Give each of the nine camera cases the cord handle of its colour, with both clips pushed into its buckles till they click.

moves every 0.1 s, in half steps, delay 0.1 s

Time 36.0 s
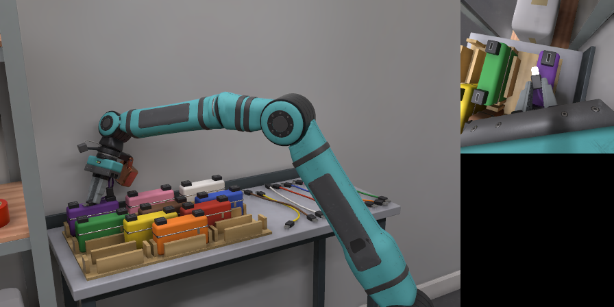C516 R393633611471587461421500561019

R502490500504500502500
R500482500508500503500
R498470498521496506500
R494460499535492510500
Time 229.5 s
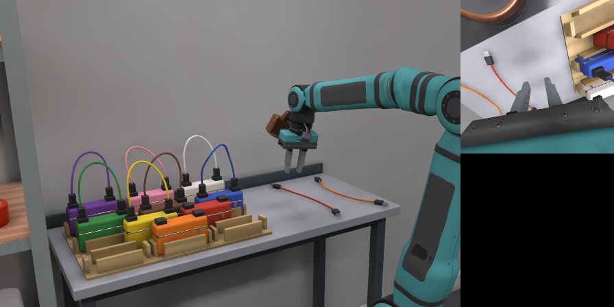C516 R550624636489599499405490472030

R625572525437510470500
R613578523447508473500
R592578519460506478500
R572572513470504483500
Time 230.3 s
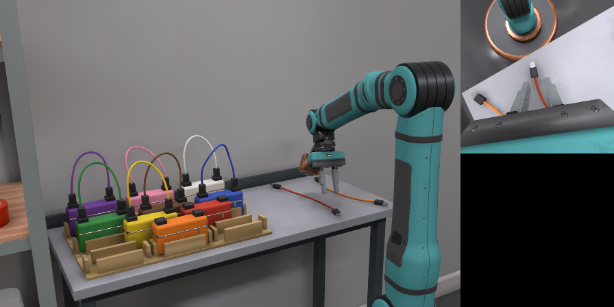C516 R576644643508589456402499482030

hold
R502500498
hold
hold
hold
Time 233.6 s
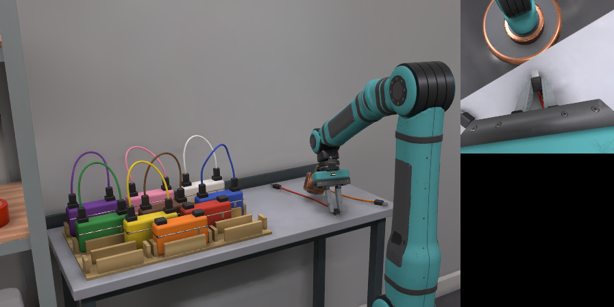C516 R579656636508589455402501483019

R495450509505492506500
R490424517511484511500
R485396528518476516500
R476372543524468522500
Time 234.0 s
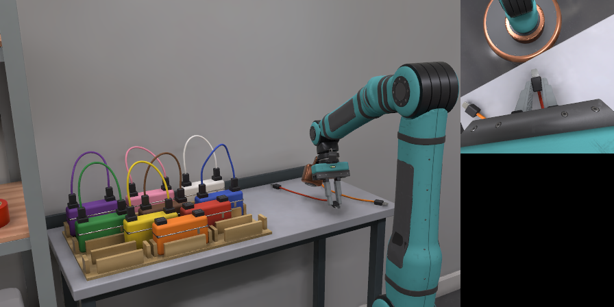C516 R577647638507591460403497476019

R470358557529460525500
R461352572533454525500
R456352585533452525500
R449356596532452523500
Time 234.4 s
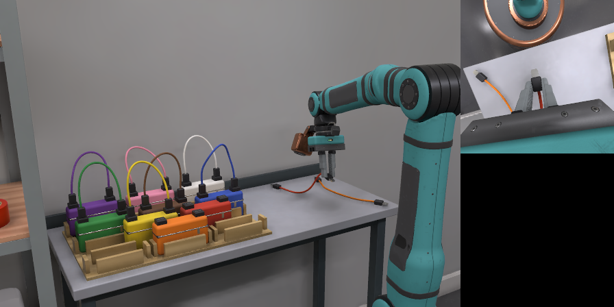C516 R572625648501597476412490454019

R444362604532454519500
R439372615530456517500
R436382621530458515500
R434390625526458513500
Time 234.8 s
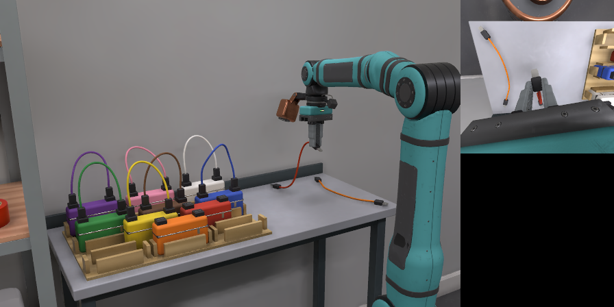C516 R563604666496600492427491432019

R434394623523458510500
R439392615519458506500
R448386600517462504500
R460382578512466503500
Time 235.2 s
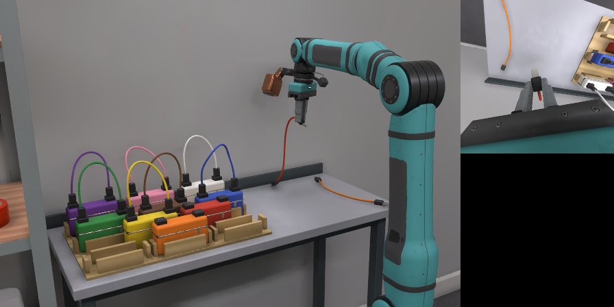C516 R553587684492600502444497417019

R471384555510472503500
R481396534506478501500
R489412515504484502500
R494436505502490500500
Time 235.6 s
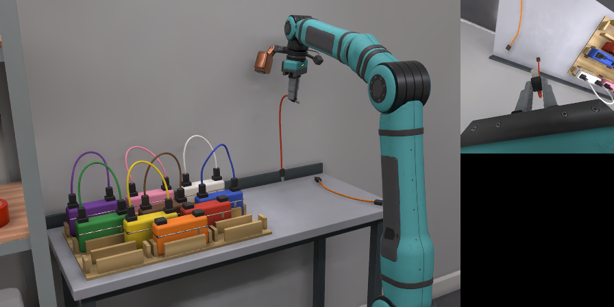C516 R550571691490599505456500410019

R498460500
R500480498
hold
hold
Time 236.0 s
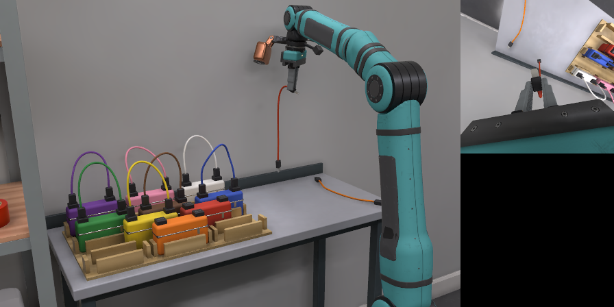C516 R549566692490599505458500409019

hold
hold
hold
hold
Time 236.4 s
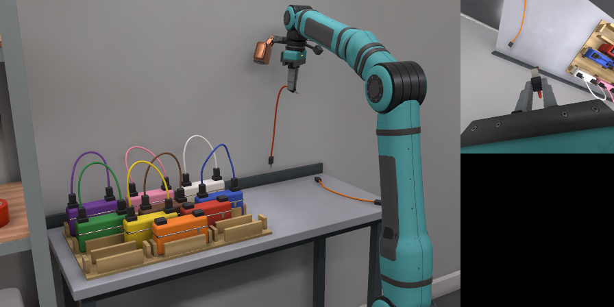C516 R549566692490599505458500409019

hold
hold
hold
R500480498500496500500
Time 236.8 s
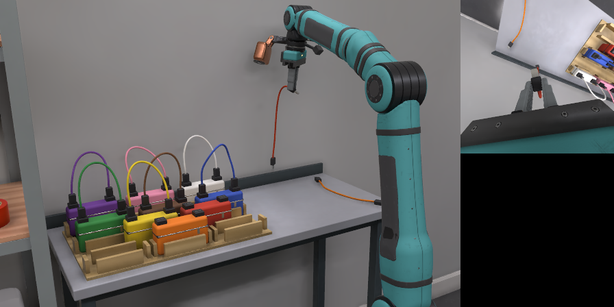C516 R549566692490599505458500409019

R502458498500492500500
R502426496500484500500
R501404492500476498500
R500402480500468498500
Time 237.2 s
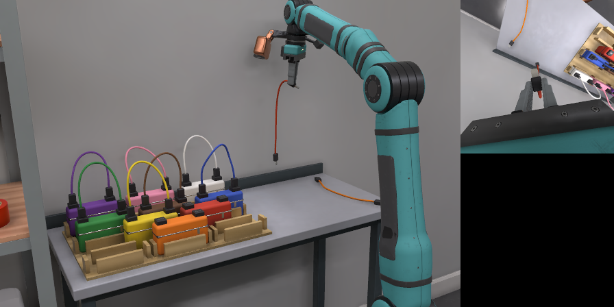C516 R549558692490599504464500407019

R499418468500462498500
R495446450500460498500
R491470435500458498500
R487486415500458498500
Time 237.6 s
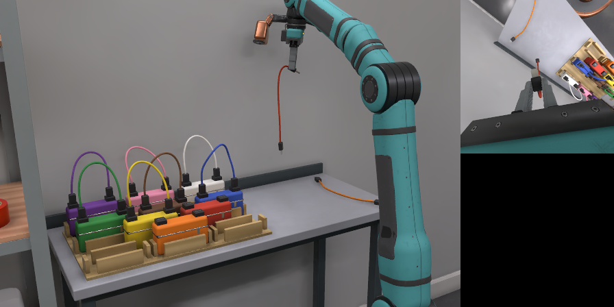C516 R549548686491600502485501401019

R483494397500456500500
R479496377500456500500
R476496362498456500500
R469498350498458500500
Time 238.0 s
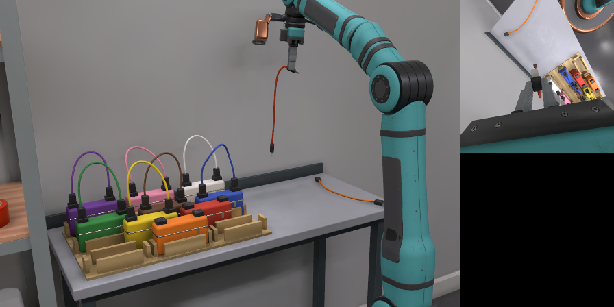C516 R546547669491600500508501400019

R460498343498458500500
R446498345498458500500
R435498352498460502500
R420498361498464502500
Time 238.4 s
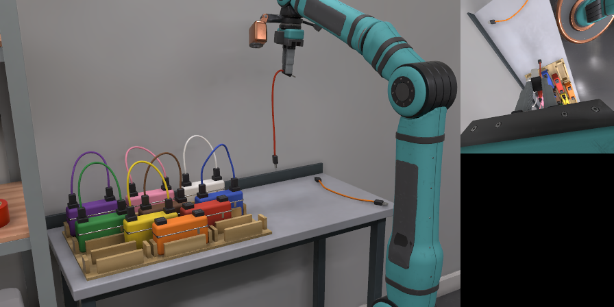C516 R538547645492600498531500405019

R406498371498472502500
R397498382498482502500
R393498392498490502500
R392496406
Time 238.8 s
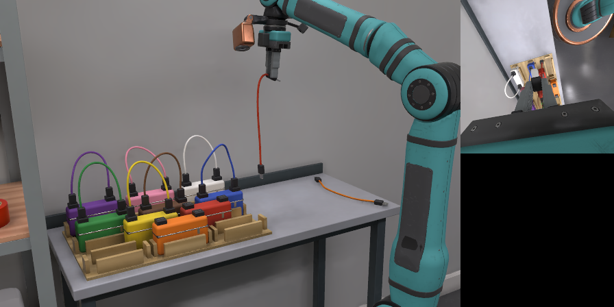C516 R524547626492600496542500409019

R394498422
R397504438
R405514453
R416526464
